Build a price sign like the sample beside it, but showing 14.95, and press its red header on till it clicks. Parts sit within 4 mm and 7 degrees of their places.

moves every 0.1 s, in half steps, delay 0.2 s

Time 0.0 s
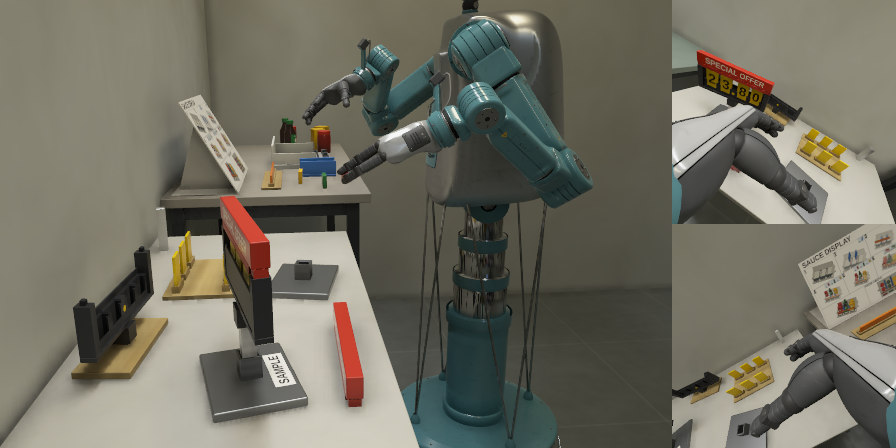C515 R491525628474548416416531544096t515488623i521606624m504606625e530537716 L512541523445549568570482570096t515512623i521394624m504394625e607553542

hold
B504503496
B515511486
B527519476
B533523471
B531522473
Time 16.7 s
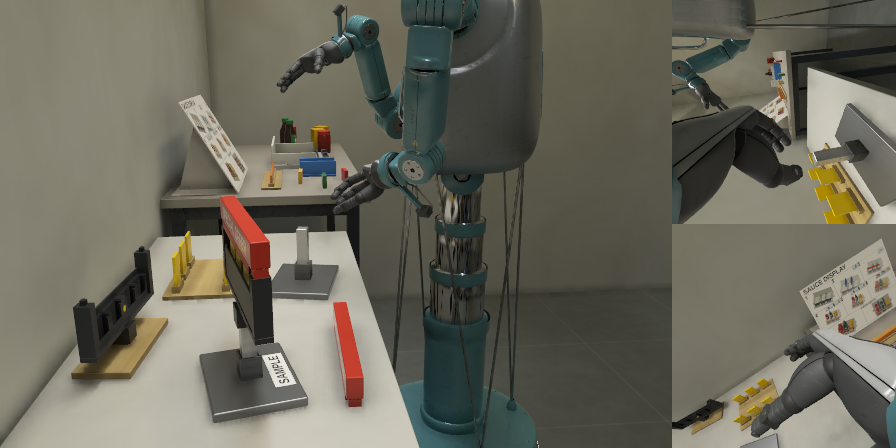C515 R475505629466548419420531552096t515488623i521606624m504606625e538536684 L499565546419558513497517402033t515477624i521429625m504429625e535473487

B502513511
B504523518
B505532525
B506540531
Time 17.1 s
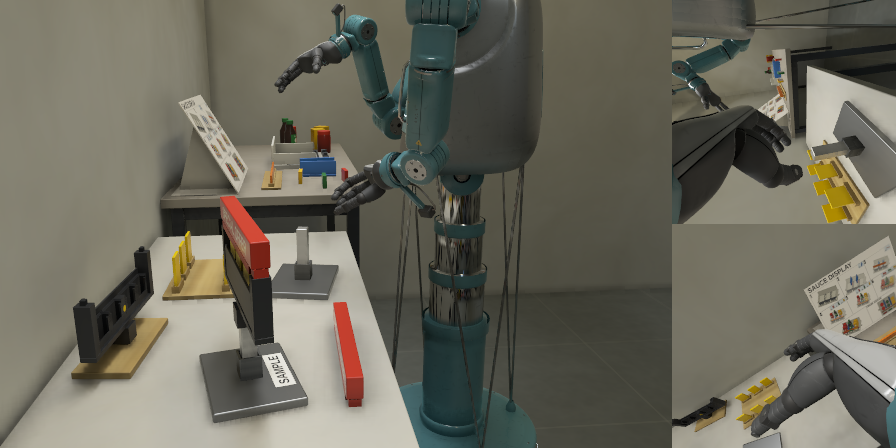C515 R474505624468548418419531550096t515488623i521606624m504606625e537536682 L500565541419558511499517401033t515477624i521429625m504429625e536473484

B507547537
B508553542
B508558546
B509562549
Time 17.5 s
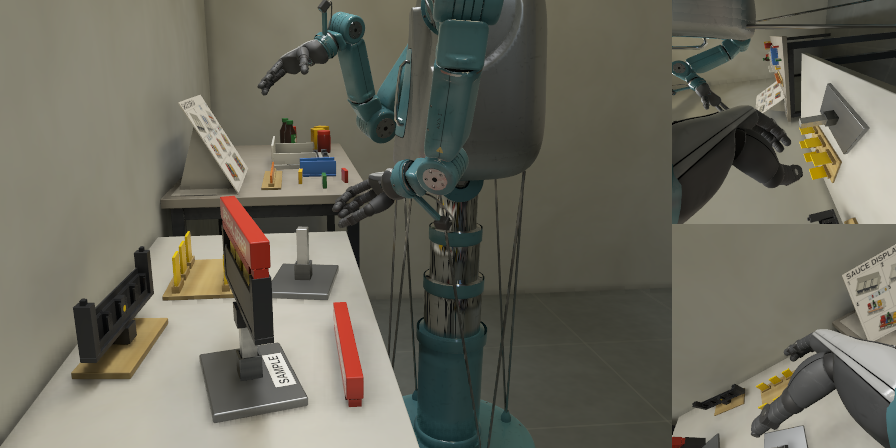C515 R467505595476548415414531541096t515488623i521606624m504606625e525536661 L502565515418558502509517402033t515477624i521429625m504429625e543473465

B509565551
B509566552
B509566552
B508564550
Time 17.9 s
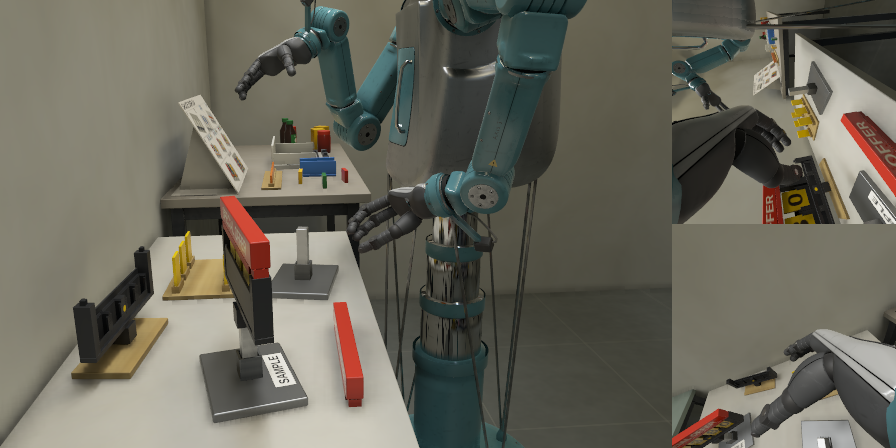C515 R463505557488548413410531530096t515488623i521606624m504606625e510536627 L508565483419558491522517404033t515477624i521429625m504429625e558473435

B508561548
B508556545
B508551540
B507545535
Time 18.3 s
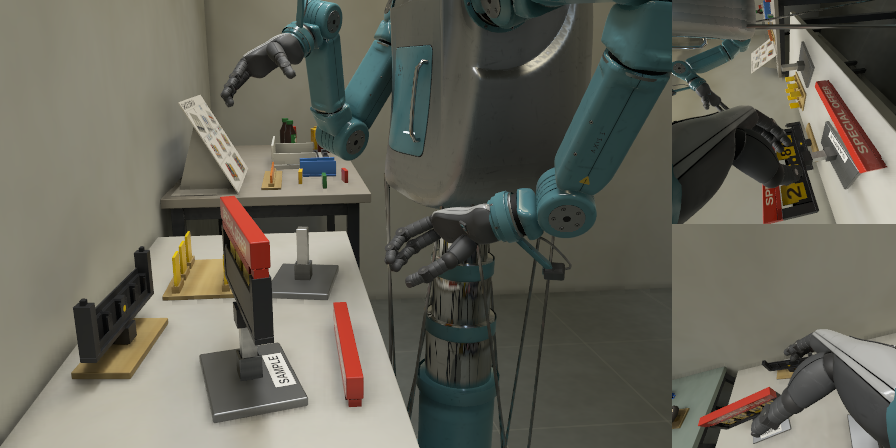C515 R466505507503548412406531513096t515488623i521606624m504606625e501536589 L524565442422558477539517409033t515477624i521429625m504429625e578473407

B505537530
B504529523
B503520516
B502510509
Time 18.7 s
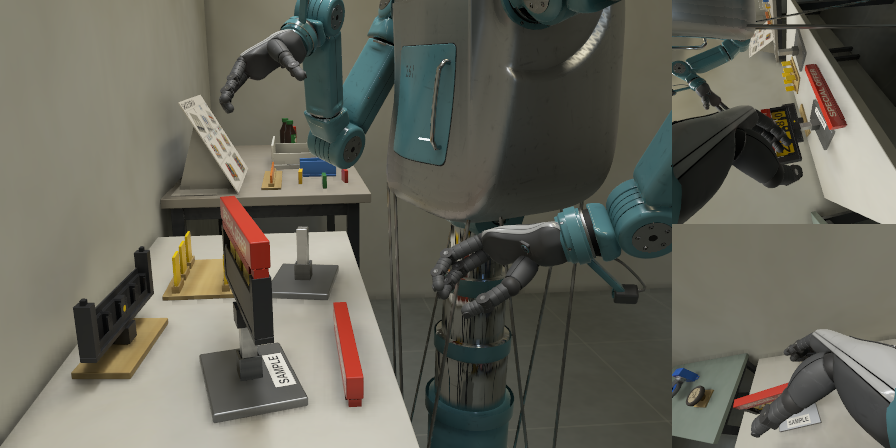C515 R471505481512548413405531504096t515488623i521606624m504606625e498536561 L535565421424558470547517414033t515477624i521429625m504429625e595473389

hold
hold
hold
hold
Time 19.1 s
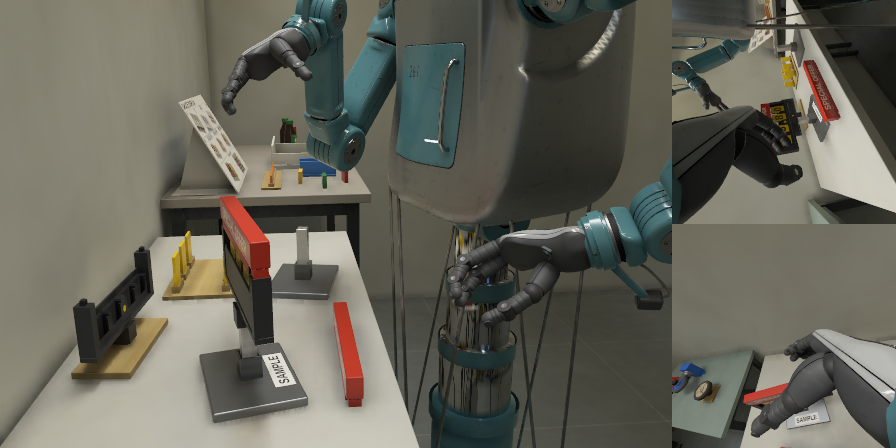C515 R474505473515548414405531501096t515488623i521606624m504606625e497536553 L539565415425558468550517415033t515477624i521429625m504429625e600473384

hold
hold
hold
R489502501501494498500t500505501i500495501m500495500e487494510
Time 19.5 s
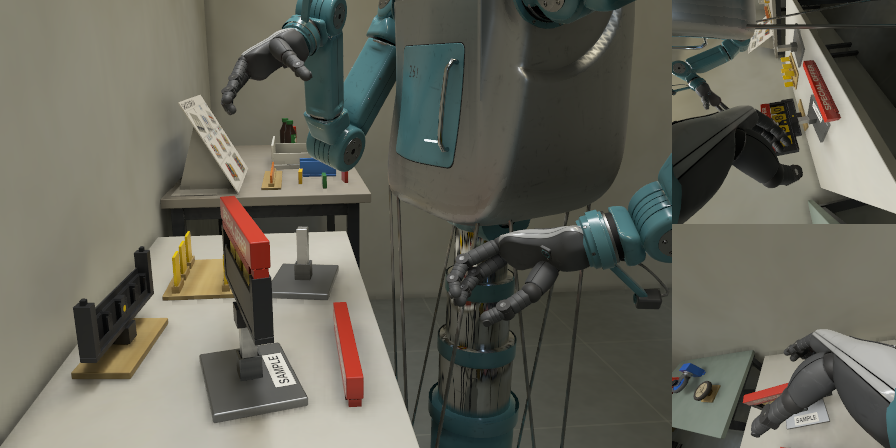C515 R474505473514548413405531501096t515488623i521606624m504606625e497536553 L539565415425558468550517415033t515477624i521429625m504429625e600473385

R475504503501488496500t500510501i500490501m500489500e473490524
R454522506502482494500t500511501i500488501m500488500e460486553
R440542511501478493500t500513500i500488500m500488500e456482577
R425558514499478494500t500512500i500489500m500488500e470486579
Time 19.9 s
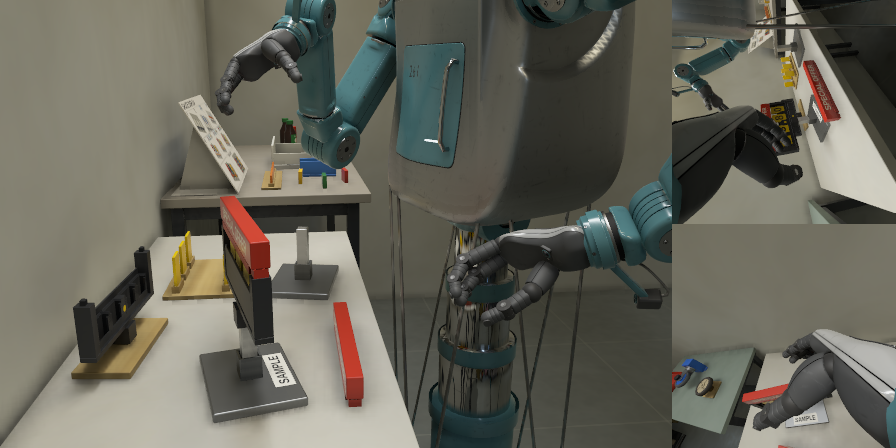C515 R470506473521548415406533496088t515495624i521597626m504599625e495535556 L539565415425558468550517415033t515477624i521429625m504429625e600473384

R417570517501478496500t500512500i500489500m500488500
R415578516500482500500t500513500i500489500m500488500
R416580515500488503500t500512500i500489500m500488500
R417582513501492506500t500510500i500490500m500489500
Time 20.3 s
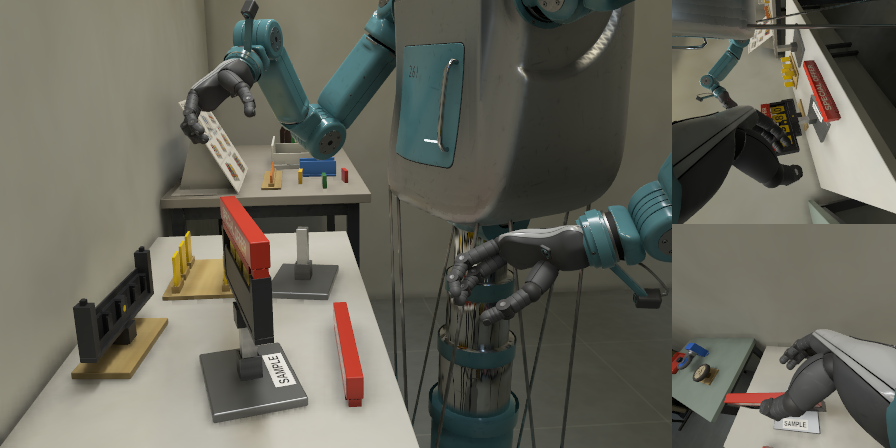C515 R455519476536548420409537481058t515510624i521583626m504584625e488532570 L539565415425558468550517415033t515477624i521429625m504429625e600473384

R420582513499496507500t500502500i500494500m500495500
R420584513498502512500t500502500i500496500m500497500
R424584511499506514500i500497500
R427584508501510518500t501511498i500492498m500496499
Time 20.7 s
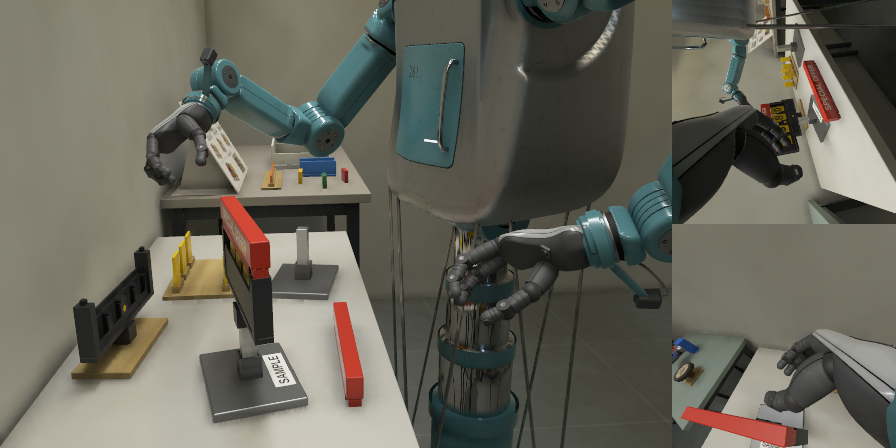C515 R440534479539549422409534475037t515520625i521572626m504572625e487531574 L539565415425558468550517415033t515477624i521429625m504429625e600473384

R428584506501512521500t500501500i500499500m500499500
R433586503500516523500t499500500i500502500
R440586501501520524500t499497501
R452578499501522524500i500502500
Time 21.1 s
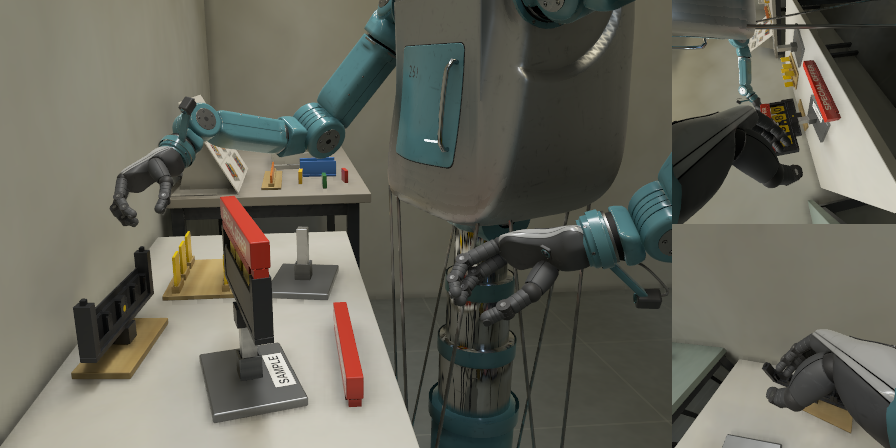C515 R423552481528552420404522480027t516526624i521567625m504570625e488531572 L539565415425558467550517415033t515477624i521429625m504429625e600473384

R463568498501520521500
R476554498500516516500
R485542496501512511500
R493530497499508507500
